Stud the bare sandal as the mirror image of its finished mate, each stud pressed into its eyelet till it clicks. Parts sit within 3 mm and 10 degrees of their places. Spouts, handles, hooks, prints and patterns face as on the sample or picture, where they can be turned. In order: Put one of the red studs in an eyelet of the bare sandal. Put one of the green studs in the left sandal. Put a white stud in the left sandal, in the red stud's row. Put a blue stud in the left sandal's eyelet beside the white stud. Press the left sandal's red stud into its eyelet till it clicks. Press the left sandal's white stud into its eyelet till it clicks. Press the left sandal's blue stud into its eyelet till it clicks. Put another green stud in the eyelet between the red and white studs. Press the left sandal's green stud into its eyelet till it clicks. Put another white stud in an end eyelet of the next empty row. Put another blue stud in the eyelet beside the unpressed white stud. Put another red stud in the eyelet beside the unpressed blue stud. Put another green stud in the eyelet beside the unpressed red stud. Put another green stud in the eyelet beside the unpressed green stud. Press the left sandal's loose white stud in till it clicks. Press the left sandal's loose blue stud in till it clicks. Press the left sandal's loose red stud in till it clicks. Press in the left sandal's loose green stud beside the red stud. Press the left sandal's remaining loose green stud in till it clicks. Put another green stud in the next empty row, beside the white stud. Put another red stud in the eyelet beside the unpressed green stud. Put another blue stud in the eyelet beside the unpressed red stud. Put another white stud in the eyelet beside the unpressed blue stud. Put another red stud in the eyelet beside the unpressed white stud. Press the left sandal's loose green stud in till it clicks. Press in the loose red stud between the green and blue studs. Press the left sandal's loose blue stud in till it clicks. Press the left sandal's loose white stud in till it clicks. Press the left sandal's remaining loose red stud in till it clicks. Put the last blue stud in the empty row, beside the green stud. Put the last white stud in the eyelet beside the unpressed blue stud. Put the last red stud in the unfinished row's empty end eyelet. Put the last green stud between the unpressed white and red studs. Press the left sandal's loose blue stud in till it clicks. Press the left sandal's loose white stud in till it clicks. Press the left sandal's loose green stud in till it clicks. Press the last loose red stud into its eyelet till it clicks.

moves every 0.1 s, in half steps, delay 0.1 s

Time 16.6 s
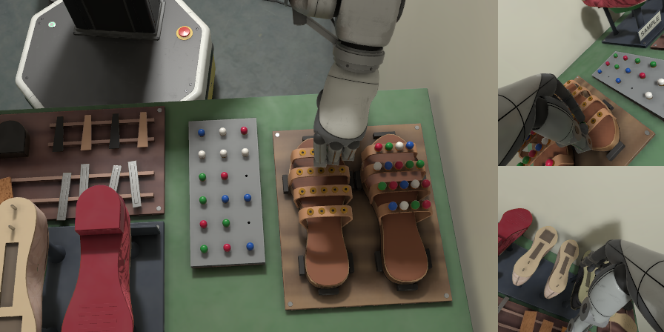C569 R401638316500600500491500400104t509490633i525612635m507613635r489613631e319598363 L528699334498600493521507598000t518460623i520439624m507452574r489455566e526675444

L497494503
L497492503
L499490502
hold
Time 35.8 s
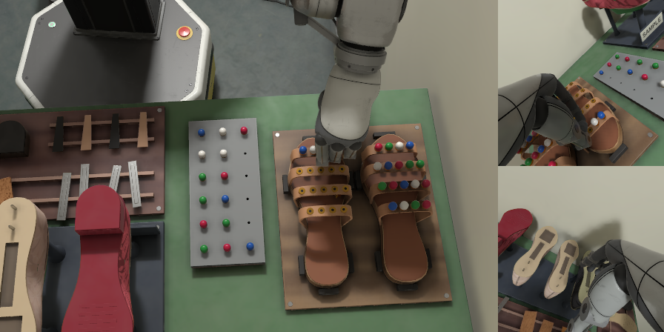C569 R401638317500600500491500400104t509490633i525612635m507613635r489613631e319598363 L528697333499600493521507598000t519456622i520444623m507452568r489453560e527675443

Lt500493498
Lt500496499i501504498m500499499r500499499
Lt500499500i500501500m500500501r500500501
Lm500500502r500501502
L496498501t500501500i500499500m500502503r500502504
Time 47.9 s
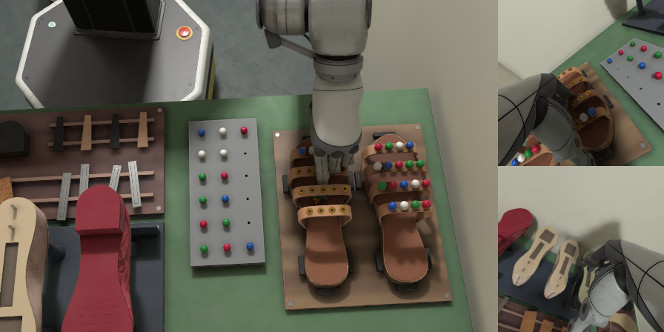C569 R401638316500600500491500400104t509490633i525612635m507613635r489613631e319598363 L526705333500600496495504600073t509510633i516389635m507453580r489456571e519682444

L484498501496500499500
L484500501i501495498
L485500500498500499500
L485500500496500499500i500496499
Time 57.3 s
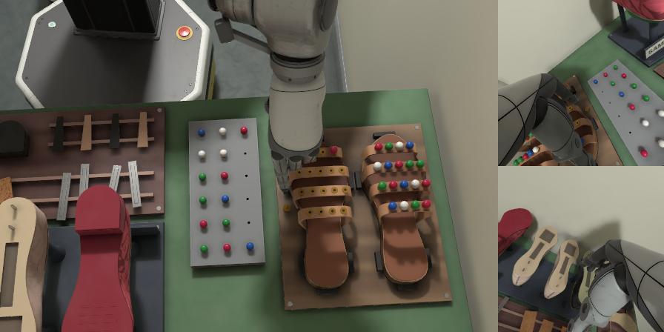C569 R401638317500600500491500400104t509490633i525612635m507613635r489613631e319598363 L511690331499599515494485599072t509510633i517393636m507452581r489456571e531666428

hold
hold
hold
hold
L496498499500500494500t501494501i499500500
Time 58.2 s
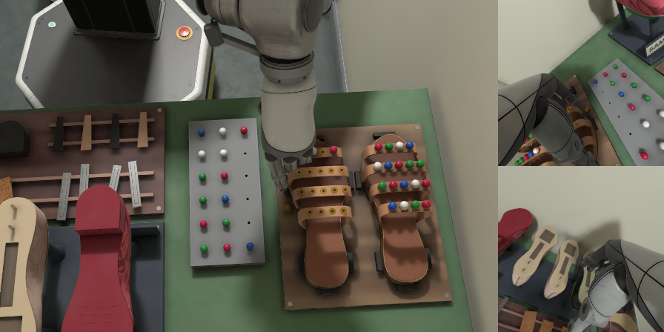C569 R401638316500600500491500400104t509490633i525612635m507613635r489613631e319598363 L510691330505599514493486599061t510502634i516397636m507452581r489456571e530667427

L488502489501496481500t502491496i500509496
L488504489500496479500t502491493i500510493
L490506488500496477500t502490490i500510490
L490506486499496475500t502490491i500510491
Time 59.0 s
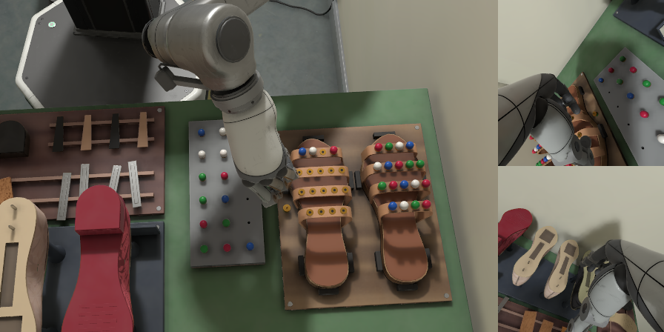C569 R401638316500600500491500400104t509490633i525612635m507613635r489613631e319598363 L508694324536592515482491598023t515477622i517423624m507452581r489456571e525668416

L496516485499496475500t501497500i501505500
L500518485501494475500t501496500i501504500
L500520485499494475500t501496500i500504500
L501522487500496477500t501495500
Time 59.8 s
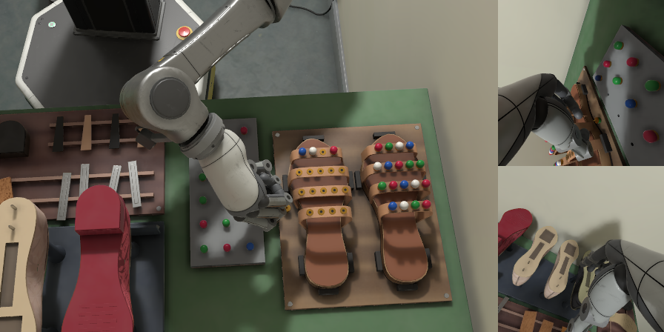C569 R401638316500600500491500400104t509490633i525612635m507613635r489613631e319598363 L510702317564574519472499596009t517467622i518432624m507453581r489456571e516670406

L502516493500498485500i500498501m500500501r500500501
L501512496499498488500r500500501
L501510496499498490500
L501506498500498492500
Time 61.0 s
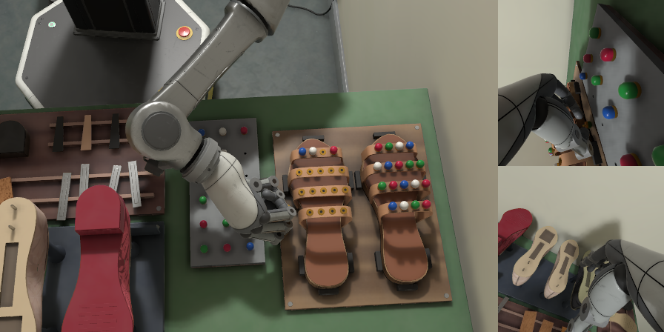C569 R401638316500600500491500400104t509490633i525612635m507613635r489613631e319598363 L514710314574564521469503595008t517467622i519433624m507453581r489457571e512671403

L506506505t501495500i500505500
L503502503
Lt501496500i501506500
Lt501496501i501506500
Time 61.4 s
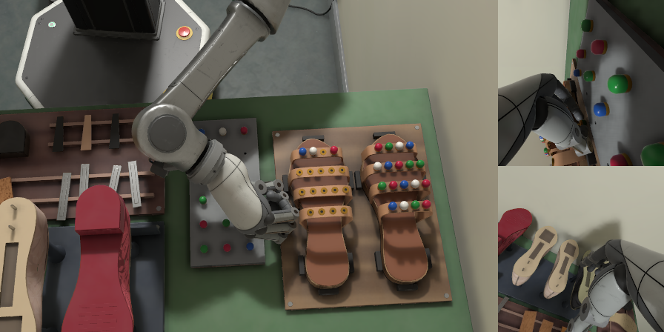C569 R401638316500600500491500400104t509490633i525612635m507613635r489613631e319598363 L515712315574564521469503595002t518462622i519436624m507453581r489457571e513672405

Lt500499500i500501499
Lt500498499i500503498m500500498r500500499
Lm500500496r500500497
Lt501496499i501505498
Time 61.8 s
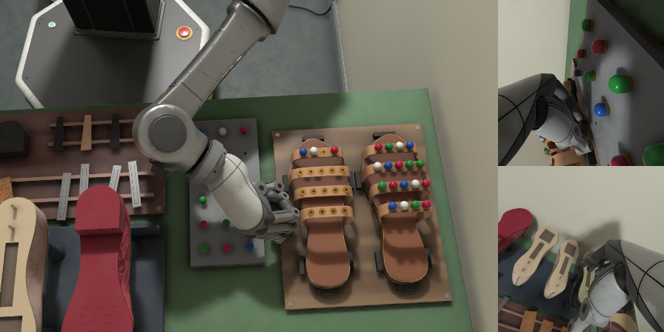C569 R401638316500600500491500400104t509490633i525612635m507613635r489613631e319598363 L515712315574564521469503595000t518461622i519438624m507453580r489457571e513672404

Lm500500497r500500497
L501496504m500500497r500499497
L499492502
L496486501
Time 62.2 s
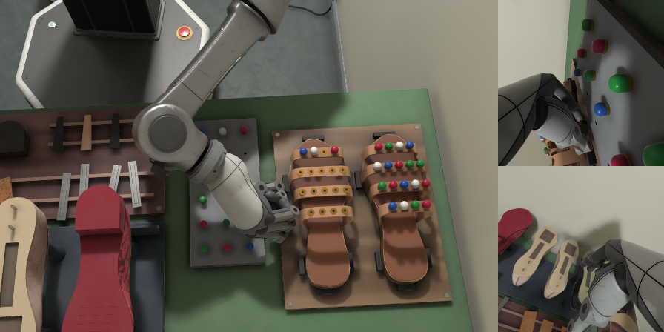C569 R401638316500600500491500400104t509490633i525612635m507613635r489613631e319598363 L515712315574564521469503595000t518461622i519438624m507452575r489456567e513672405

L492480500
L483474499
L478470496e493490481
L483478499
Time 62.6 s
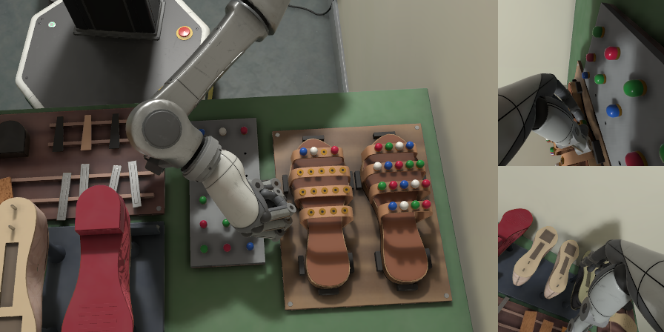C569 R401638317500600500491500400104t509490633i525612635m507613635r489613631e319598363 L513708314574564521470503595000t518461622i519438624m507453574r489456566e513671404

hold
hold
hold
L495494506496500507500
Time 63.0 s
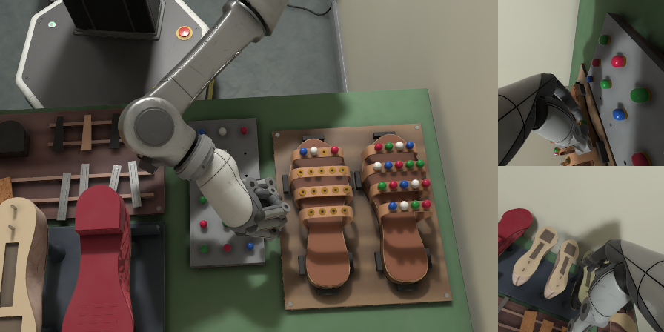C569 R401638316500600500491500400104t509490633i525612635m507613635r489613631e319598363 L511706314574564521470503595000t518461622i519438624m507453574r489456566e512670402

L490488509490498517500
L487484514486496525500
L487484518486496529500
L485484521484496532500
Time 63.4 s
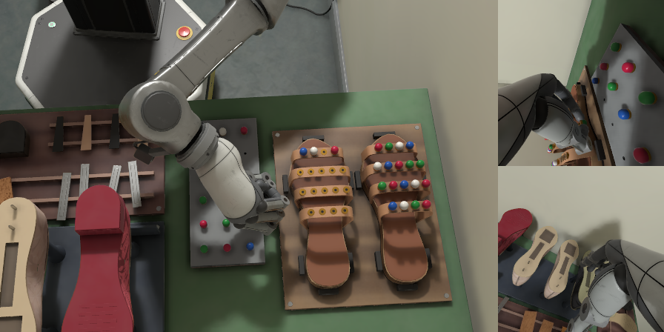C569 R401638316500600500491500400104t509490633i525612635m507613635r489613631e319598363 L509705316563575517467506594000t518461622i519438624m507453574r489456566e514671405

L485486521483496534500
L487488520483496534500
L487490520485494534500
L487490520484494532500
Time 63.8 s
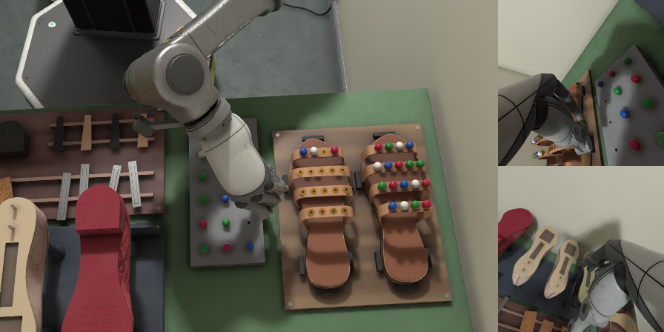C569 R401638316500600500491500400104t509490633i525612635m507613635r489613631e319598363 L505703319542591508463509592000t518461622i519438624m507453574r489456566e516674414

L489490520484496532500e507512540
L489494520482496532500e508512543
L489496520482496532500
L492498521483496534500
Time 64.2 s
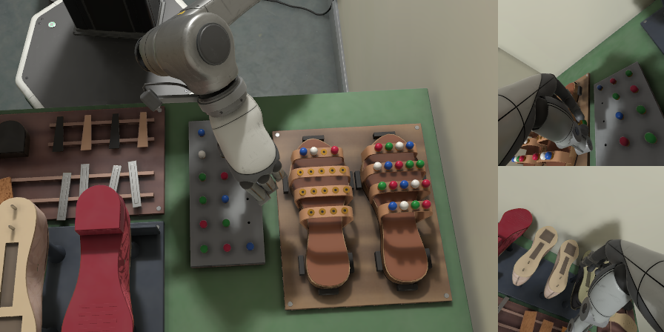C569 R401638316500600500491500400104t509490633i525612635m507613635r489613631e319598363 L502702323518598498457510590000t518461622i519438624m507453574r489456566e518677423

L492500521485496534500
L493504521484494532500
L493506521482494532500i500503499m500500499
L493506521483496534500
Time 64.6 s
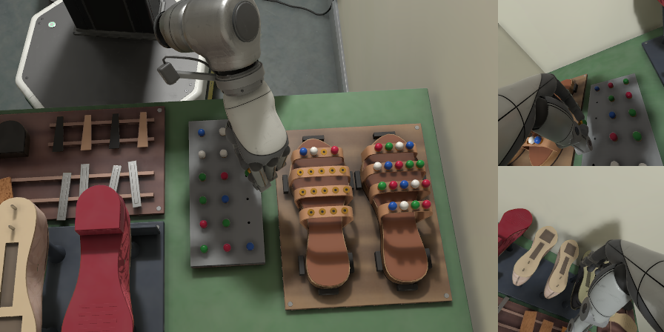C569 R401638316500600500491500400104t509490633i525612635m507613635r489613631e319598363 L500703326494599486451509587000t518461622i519438624m507453574r489456566e517682435

L493508521482496532500
L493510521482496532500
L495512520482496532500
L495512520483496534500
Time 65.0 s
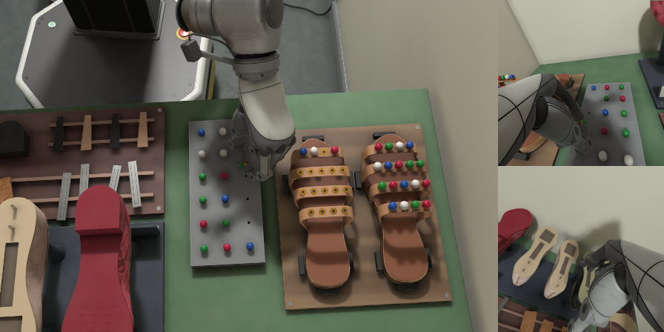C569 R401638317500600500491500400104t509490633i525612635m507613635r489613631e319598363 L498705330470592473447507584000t518461622i519438624m507453573r489456566e514686448

L495514520484496532500
L496510516488496524500
L497506511490498517500
L498502507
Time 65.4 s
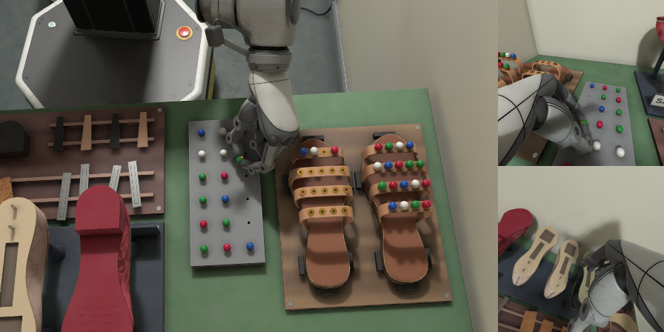C569 R401638317500600500491500400104t509490633i525612635m507613635r489613631e319598363 L497707333453581464443504582000t518461622i519438624m507453573r489456566e509689458

hold
hold
L496508501
L496518501
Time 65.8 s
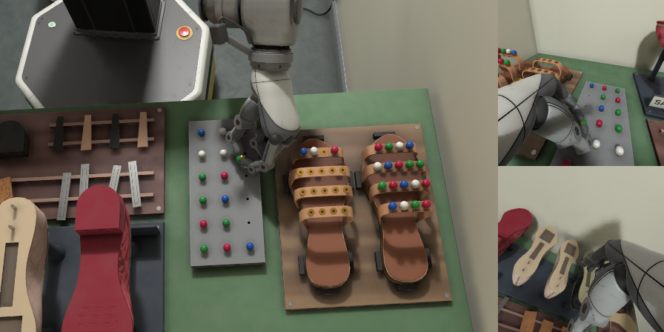C569 R401638316500600500491500400104t509490633i525612635m507613635r489613631e319598363 L497708333451579462443504582000t518461622i519438624m507453573r489456566e508689460

L499518502
L499512502t500497499
L499506502t500499500i500501500
Lt500501500i500499500
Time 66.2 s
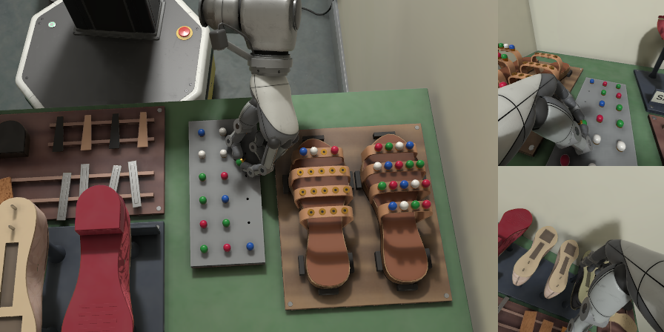C569 R401638317500600500491500400104t509490633i525612635m507613635r489613631e319598363 L496711333451579462443505582000t518461622i519438624m507453573r489456566e507690461

hold
Lt500502501i500499500
Lt500502501i500499500
Lt499505501i499496500
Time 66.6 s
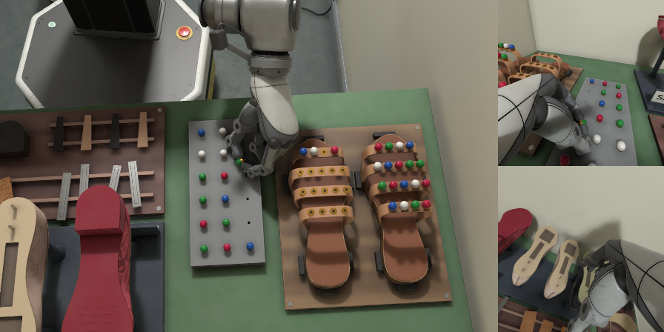C569 R401638317500600500491500400104t509490633i525612635m507613635r489613631e319598363 L496711333451579462443505582000t518461622i519436624m507453573r489456566e507690461

Lt499507501i499495500
Lt499508501i499495500
Lt498508501i499496500
L499500502t498508502
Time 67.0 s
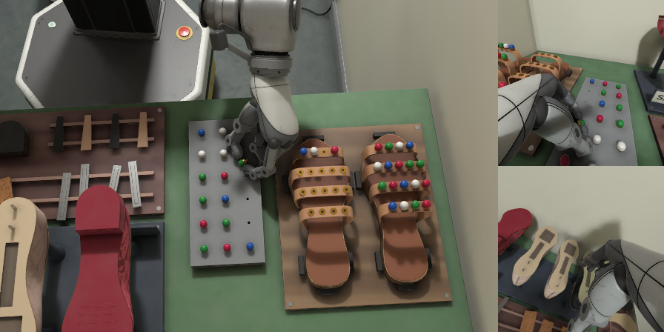C569 R401638316500600500491500400104t509490633i525612635m507613635r489613631e319598363 L496711333451579462443505582005t517464621i518432624m507453573r489456566e507690460

L497492503
L497480503t499503501i500501499m499500507r500501505
L499470502t500497500i500504499m499500505r500501503
L499470502t501495499i501504499m500500502r500500501
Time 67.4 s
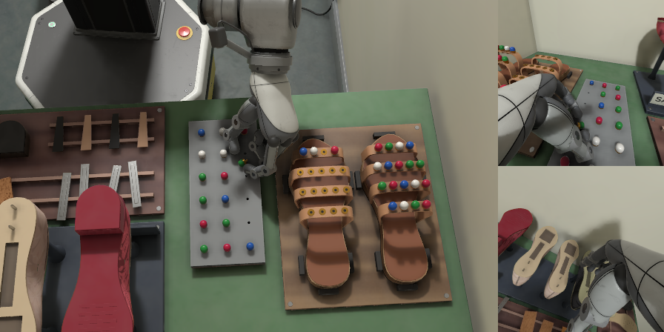C569 R401638316500600500491500400104t509490633i525612635m507613635r489613631e319598363 L496709333452579462443504582012t516470622i518431623m507453577r489456568e507690460

L499480502t500499500i500500501m500500502r500500502
Lt500499500i500501500
Li500499500
hold
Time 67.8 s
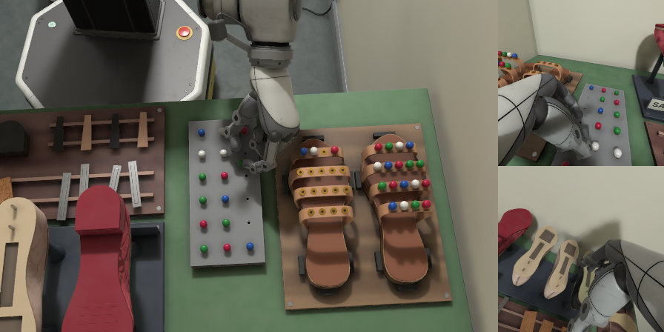C569 R401638316500600500491500400104t509490633i525612635m507613635r489613631e319598363 L496706333452579462443504582007t517466622i518433623m507453580r489457571e509689460

L498498501
L496492493500506494500
L493484483502514487500
L493480475503522480500
L493478469504526476500
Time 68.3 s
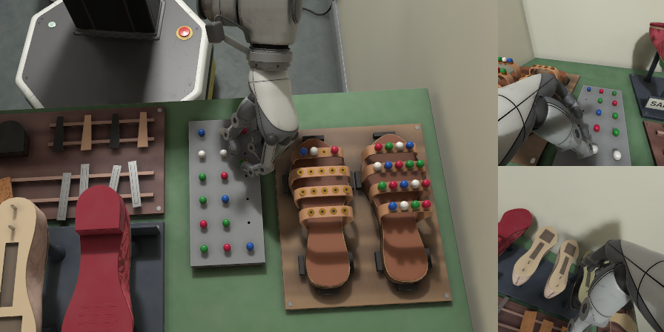C569 R401638317500600500491500400104t509490633i525612635m507613635r489613631e319598363 L496705331454581465448506585007t517466622i519432623m507453580r489457571e512687457

L492478467504528476500
L491480467503528474500
L491484469505528474500
L491488469505528474500
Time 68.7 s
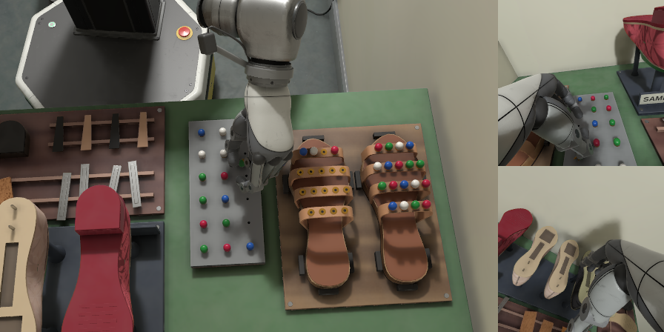C569 R401638316500600500491500400104t509490633i525612635m507613635r489613631e319598363 L495701324463590476467512594007t517466622i519432623m507453580r489457571e522679446

L491492467504528476500
L489498468504530476500
L489502468503530474500
L489506470503528474500
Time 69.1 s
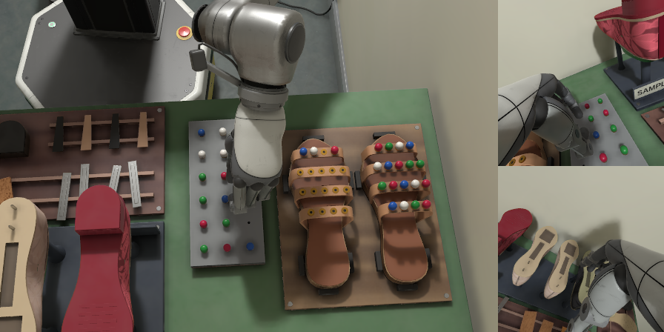C569 R401638316500600500491500400104t509490633i525612635m507613635r489613631e319598363 L494701317477596486491512599007t517466622i519432623m507453580r489457571e529671433

L491510469503528474500
L489512470504526476500
L491508476503520480500
L494504485501514487500
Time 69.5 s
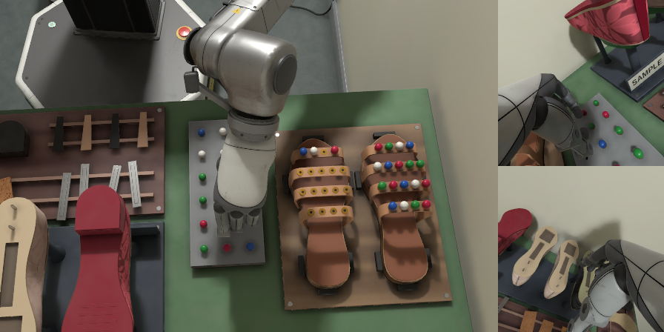C569 R401638316500600500491500400104t509490633i525612635m507613635r489613631e319598363 L492703310494599492514509599007t517466622i519432623m507453580r489457571e530664422

L496504495
L498504501499502498500
hold
L499498502
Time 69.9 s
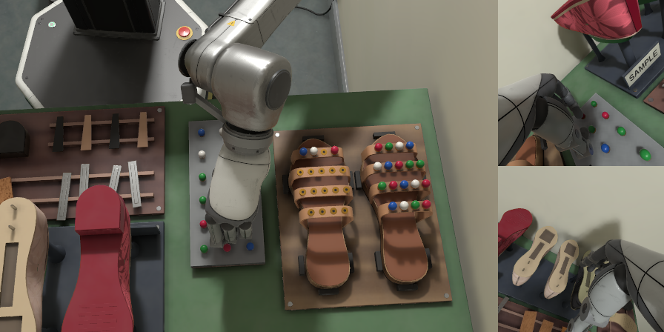C569 R401638317500600500491500400104t509490633i525612635m507613635r489613631e319598363 L492705308499600492521508598007t517466622i519432623m507453580r489457571e530663419

hold
hold
L493512504
L489524505t500499500
L491524505t501496500i500504500
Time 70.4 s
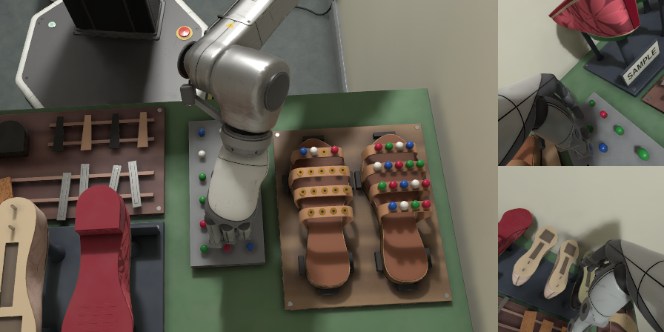C569 R401638316500600500491500400104t509490633i525612635m507613635r489613631e319598363 L491707308499600493521508598007t517466622i519432623m507453580r489457571e529664419

L497514503
L499506502t501496500
Lt501496500i501504500
Lt501496500i501504500
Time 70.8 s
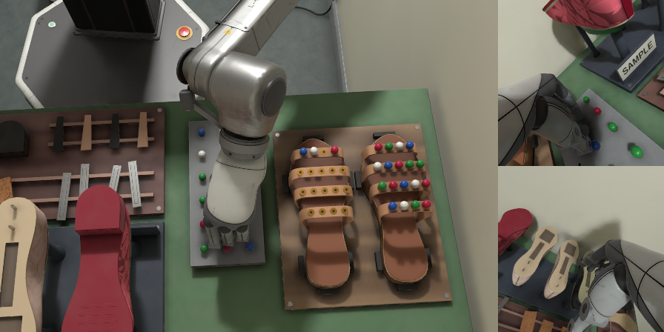C569 R401638316500600500491500400104t509490633i525612635m507613635r489613631e319598363 L491710309499600492521508598001t518462622i519435623m507453580r489457571e528666420

L499498502t501496500i500504500
Lt500501500i500504500
Lt500499500i500501500
L498496501t500496498i500503498m500500498r500500498
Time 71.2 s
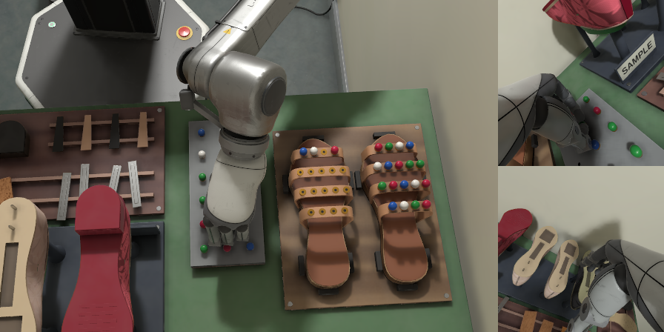C569 R401638317500600500491500400104t509490633i525612635m507613635r489613631e319598363 L491710309499600492521508598000t518460622i519439624m507453580r489457571e528666420

L499488502t500496499i500501499m500500497r500500497
L501478504t500496499i500502499m500500496r500500497
L509472510m500500497r500500497
L520470517m500500497r500499498
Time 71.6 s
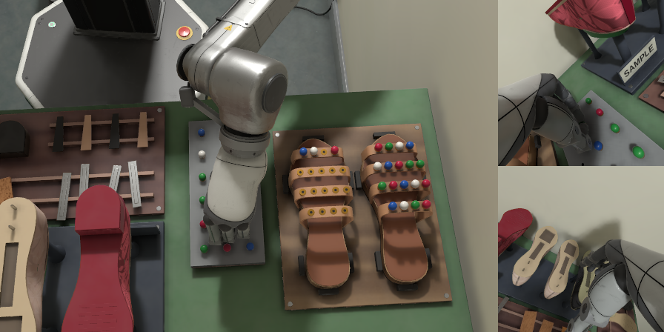C569 R401638316500600500491500400104t509490633i525612635m507613635r489613631e319598363 L491708309499600492521508598000t518459622i519438624m507453576r489457568e529665420

L537466529r500499498
L550462537
L561462545
L566460548
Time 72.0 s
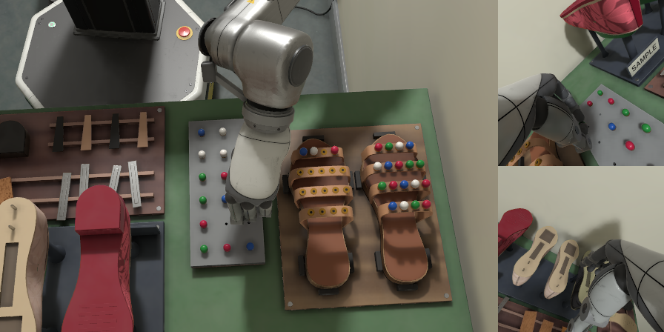C569 R401638316500600500491500400104t509490633i525612635m507613635r489613631e319598363 L500701315499600492520508598000t518459623i519438624m507453574r489456566e535659425

L569462551
L571468550
L573476552
L569484551
